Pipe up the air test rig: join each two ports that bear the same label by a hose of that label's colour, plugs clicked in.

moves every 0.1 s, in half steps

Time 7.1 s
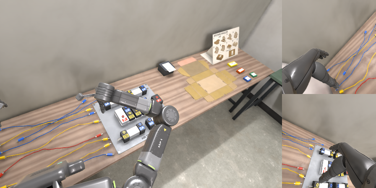C549 R463682386500600500474500597096t515488623i521606624m504606625r487607622l472604602e543663354 L347688364500600500526500404096t515512623i521394624m504394625r487393622l472396602e338702298

R501498498 L501498498
Lm500502500
Li498500500m500519499r500511501l500502501
Li496500500m500544485r500542494l502524507
Li495500500m502554462r502563467l506554496
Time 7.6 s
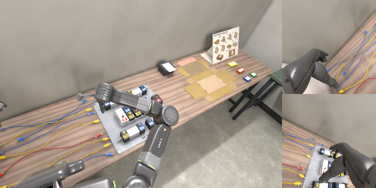C549 R463682386500600500474500597096t515488623i521606624m504606625r487607622l472604602e543663354 L346688364500600500526500404085t515512623i518395624m504429617r487424619l473412608e338702298

Lm502540457r503549448l507560468
Li498500500m502516470r502522458l505537455
Ll501510466
Lm500501494l500500486
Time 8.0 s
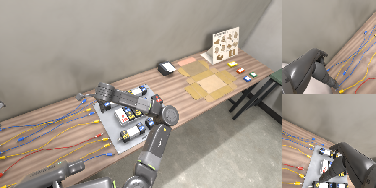C549 R463682386500600500474500597096t515488623i521606624m504606625r487607622l472604602e543663354 L346688364500600500526500404072t515512623i515395624m506456578r490461571l478462564e338702298

Lm500500496r500500498l500498495
Lm500500497r500500498l500499497
Ri501500500r500489501l500498501 Lr500500498l501500498
Ri502500500m501500500r500458494l502476507 Lr500500498
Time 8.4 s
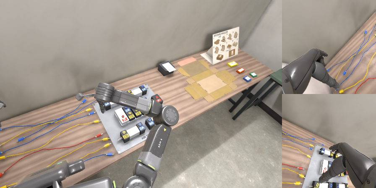C549 R463682386500600500474500597096t515488623i522605624m504606625r487599622l472602604e543663354 L346688364500600500526500404072t515512623i515394624m506456575r490461568l479461560e338702298

Ri502500500m502500500r502437467l506446496
Rm502500500r503451448l507440468
Rl505463455 Lr500499499
Rl501490466
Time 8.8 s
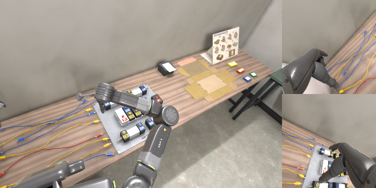C549 R463682386500600500474500597096t515488623i523606624m506606625r490540572l479538570e543663354 L346688364500600500526500404072t515512623i515394624m506456575r490460567l479461560e338702298

Rl500500486 Lr500499499
Rr500500495l500501494
B501498500
Rr500500498 B502491501
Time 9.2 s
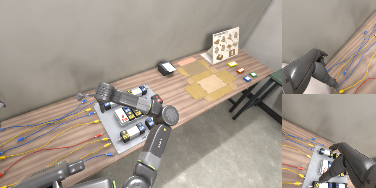C549 R463682386500600500474500597096t515488623i523606624m506606625r490540567l479539560e543663354 L347688365500600500526500404072t515512623i515394624m506456575r490460567l479461560e338702298

Rr500500499 B504482503
B507472505
B509464506
B511456507
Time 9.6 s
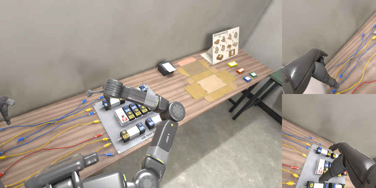C549 R474682393500600500472500596096t515488623i523606624m506606625r490540566l479539560e553663361 L357688369500600500528500404072t515512623i515394624m506456575r490460567l479461560e348702302

B512450508
B513445509
B515441509
B516437510
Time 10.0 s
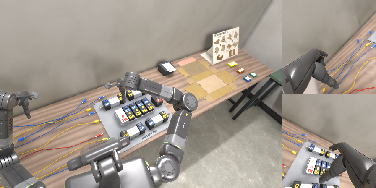C549 R492682405500600500470500595096t515488623i523606624m506606625r490540566l479539560e571663375 L376688379500600500530500405072t515512623i515394624m506456575r490460567l479461560e368702311

B516434511
B516433511
R505498498 L505496498 B517433510
B516435510
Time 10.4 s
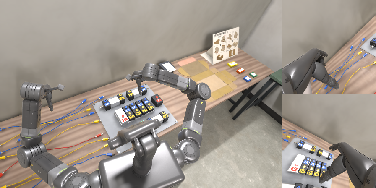C549 R514682422500600500467500594096t515488623i523606624m506606625r490540566l479539560e593663394 L399688391500600500534500406072t515512623i515394624m506456575r490460567l479461560e392702323

B515440510
B514443509
B513448508
B511454507
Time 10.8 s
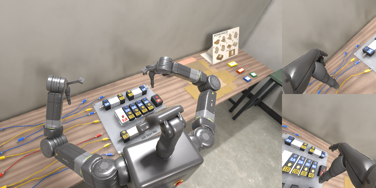C549 R531682435500600499464500593096t515488623i523606624m506606625r490540566l479539560e612663410 L417688402500600500536500407072t515512623i515394624m506456575r490460567l479461560e413702333

B509461506
B507470505
B506479504
B504488502
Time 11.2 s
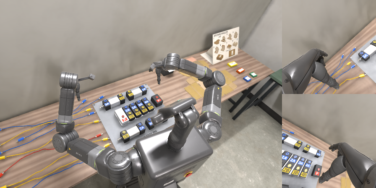C549 R540682442500600499463500593096t515488623i523606624m506606625r490540566l479539560e621663419 L426687408500600500537500407072t515512623i515394624m506456575r490460567l479461560e424702339

hold
hold
hold
hold
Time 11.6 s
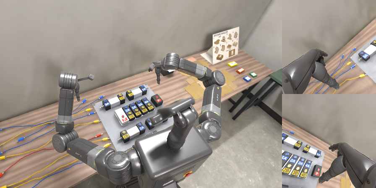C549 R539681442500600500463500593096t515488623i523606624m506606625r490540566l479539560e622663420 L426688407500600500537500407072t515512623i515394624m506456575r490460567l479461560e425702340

hold
hold
hold
hold
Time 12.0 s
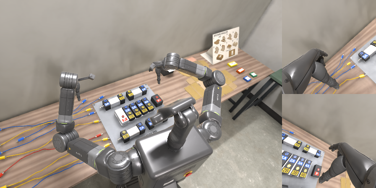C549 R540682443500600500463500593096t515488623i523606624m506606625r490540566l479539560e622663420 L426688408500600500537500407072t515512623i515394624m506456575r490460567l479461560e425702340

hold
hold
R498500495497500503500
R491504489494498506500
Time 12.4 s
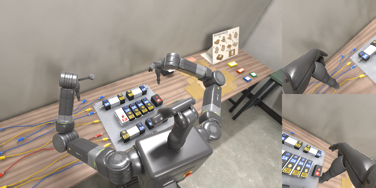C549 R539682442499600498463501593096t515488623i523606624m506606625r490540566l479539560e622663420 L426688408500600500537500407072t515512623i515394624m506456575r490460567l479461560e425702340

R483506481489498509500e499504502
R477508475485496512500e497502501
R471508469480496514500e497498501
R465510460475496517500e495502502
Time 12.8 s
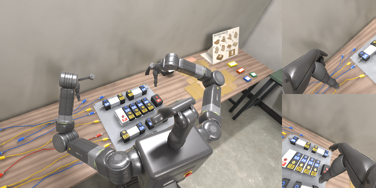C549 R533684436491598486460510591096t515488623i523606624m506606625r490540566l479539560e622663420 L426688408500600500537500407072t515512623i515394624m506456575r490460567l479461560e425702340

R459508454471498522500e497508503
R453508446464498525500e492508504
R452504437457500525500e497508503
R450498430452502528500e492510504
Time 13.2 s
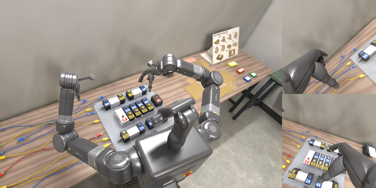C549 R523685423475588459456527586096t515488623i523606624m506606625r490540566l479539560e620664421 L426688408500600500537500407072t515512623i515394624m506456575r490460567l479461560e425702340

R447486427448504528500e492506504
R448478423439506530500e492510504
R450468423433508530500e492512504
R451454428427512528500e492510504
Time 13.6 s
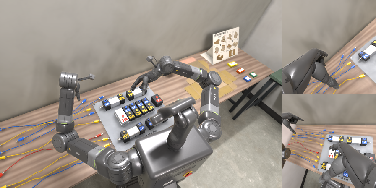C549 R511679405457554428452554569096t515488623i523606624m506606625r490540566l479539560e619666422 L426688408500600500537500407072t515512623i515394624m506456575r490460567l479461560e425702340

R452444432419514525500e490514505
R454432444412516522500e490514505
R456426457405520518500e490514505
R460418475400522514500e488514504
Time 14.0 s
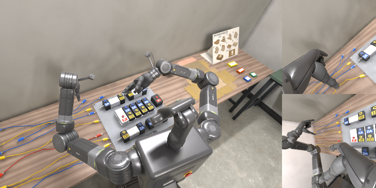C549 R500663394443495418450581530096t515488623i523606624m506606625r490540566l479539560e616668423 L426688408500600500537500407072t515512623i515394624m506456575r490460567l479461560e425702340

R461416495395524510500e488516504
R464418517390524506500e488518504
R465430539386524500500e488518504
R465444558383526495500e488518504
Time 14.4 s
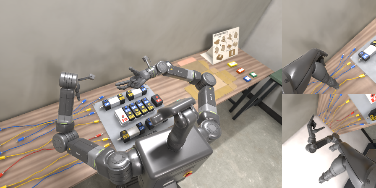C549 R491645401431442458450581470096t515488623i523606624m506606625r490540566l479539560e614671424 L426688408500600500537500407072t515512623i515394624m506456575r490460567l479461560e425702340

R468462574380526492500e486516504
R470486587377524489500e486520504
R472510594378524485500e486520504
R474530593381522482500e490516503
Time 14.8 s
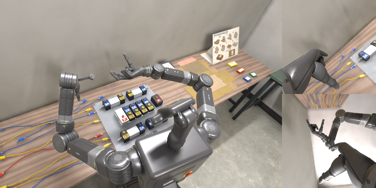C549 R484644422422444527447537424096t515488623i523606624m506606625r490540566l479539560e611675424 L426688408500600500537500407072t515512623i515394624m506456575r490460567l479461560e425702340

R482542583388520482500e493504502
R487546568397518481500
R492546552403514481500
R497536539413512482500
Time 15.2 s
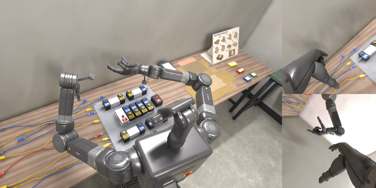C549 R480655437422492562439486422096t515488623i523606624m506606625r490540566l479539560e609674424 L426688408500600500537500407072t515512623i515394624m506456575r490460567l479461560e425702340

R500532532419512483500
R503528522426512483500e494468498
R508528520427514483500e494474498
R510530520428518481500e492470497
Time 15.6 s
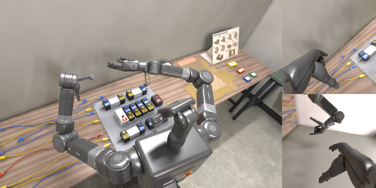C549 R481664443431537562428458444096t515488623i523606624m506606625r490540566l479539560e609667424 L426688408500600500537500407072t515512623i515394624m506456575r490460567l479461560e425702340

R513534524429522479500
R517534525429524478500
R522538522431526474500
R524536517431526472500
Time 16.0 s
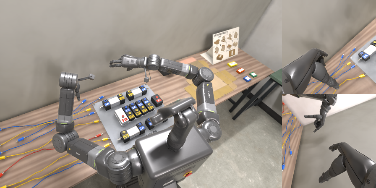C549 R485674447451576543413454483096t515488623i523606624m506606625r490540566l479539560e606662423 L426688408500600500537500407072t515512623i515394624m506456575r490460567l479461560e425702340

R527530507436524471500
R527522495442520473500
R529516485445518475500
R526510479448514478500e480480497
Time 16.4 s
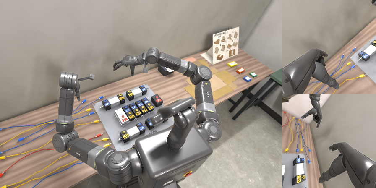C549 R491680445473596511405472512096t515488623i523606624m506606625r490540566l479539560e602659423 L426688408500600500537500407072t515512623i515394624m506456575r490460567l479461560e425702340

R523502476456510480500
R522498474460508482500
R521496471464506483500
R519492475469504485500
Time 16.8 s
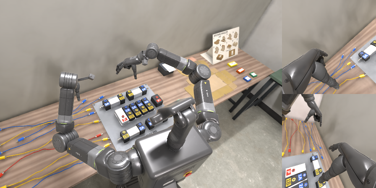C549 R496680439486598484403490523096t515488623i523606624m506606625r490540566l479539560e599656423 L426688408500600500537500407072t515512623i515394624m506456575r490460567l479461560e425702340

R516490478476502490500
R513490481482502492500e492490497
R510492484486500493500e495490496
R508494488489500496500
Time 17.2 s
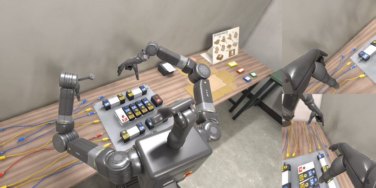C549 R498678435492595471403499525096t515488623i523606624m506606625r490540566l479539560e598654422 L426688408500600500537500407072t515512623i515394624m506456575r490460567l479461560e425702340

R506498494494500498500
hold
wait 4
R503496497
hold
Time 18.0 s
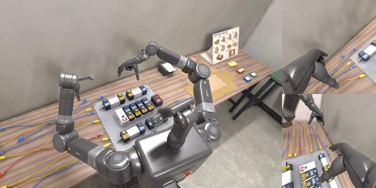C549 R498678434492595470403500525096t515488623i523606624m506606625r490540566l479539560e598654422 L426688408500600500537500407072t515512623i515394624m506456575r490460567l479461560e425702341

R505496498
hold
hold
Rt500502500i500495501m500498500 L501512484500498500500t500498500i500501500e490506475
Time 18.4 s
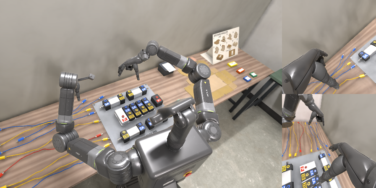C549 R499678434492595470403500525096t515488623i523605624m506606625r490540566l479539560e598654422 L426688407500600500537500407072t515512623i515395624m506456575r490460567l479461560e425702341

Rt500507501i500490501m500493500 L501530466500496500500t500493502i500507502e477512445
Rt500512501i500486501m500488500 L498550444498494499500t500488501i500512501e464512409
R501498496t500514501i501488500m500488500 L496562431498494499500t500487500i500515497e457506379
Rt500511500i501489500m500488500 L497568425498494499500t500489496i500512494e461494364
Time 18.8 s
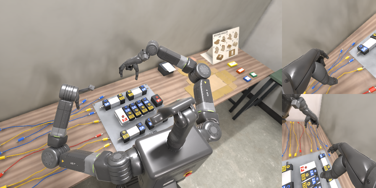C549 R499678434492595470403500525074t515502625i524589626m506593625r490540566l479539560e598654422 L425699396500600499541499409050t515498624i515411623m506456575r490460567l479461560e419704322

Rt500510500i500489500m500488500 L499570423498492499500t500491491i500505495e474496368
Rt500512500i500489500m500488500 L499572423499492497500t500495493i500503494e491510378
Rt500511500i500495500m500490500 L498572425499492497500t500497495e502512384
Rt500504500i500497500m500495500 L496566431496494499500t500497499i500504499m500500499r500500499l500500499e508502393
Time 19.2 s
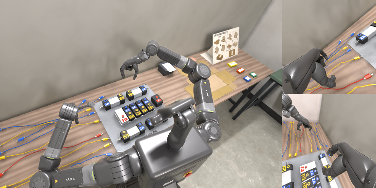C549 R499678434492595470403500525048t515515624i524578626m506579625r490540566l479539560e598654422 L425715380501600498546498411040t515491616i516416616m506456575r490460567l479461560e416705296

Rt500503500m500497500 L497562435496494499500t499500499i499500500e519520414
Rt500502500i500497500l500500499 L494562439498494499500e536550428
Rt500509499i499494499m500495499r500500498l500500498 L489570435498492499500t500501499e550568430
Rt500502500i500499500m500498500r500501500l501500500 L493570430496492499500m500500501l500500501e559568427
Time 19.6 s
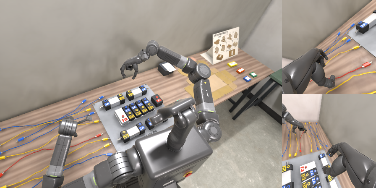C549 R499678434492595470403500525039t515520624i523573625m506575625r490540565l478539559e598654422 L423729367502600498551497414039t515490615i515416617m506456574r490460566l479461559e424713279

Rt500498500i500502500m500501500 L505566425496492499500e567564428
Rr500500501l500500501 L508552433496494501500e563552439
L506536453497496501500e546532459
L502520477
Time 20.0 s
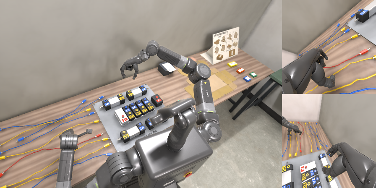C549 R499678434492595470403500525045t515517624i524577625m506577625r490540566l479539560e598654422 L424739354503600496554495416039t515490615i515416617m506456575r490460566l479461560e437724266

L501508492
hold
hold
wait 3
L504496501
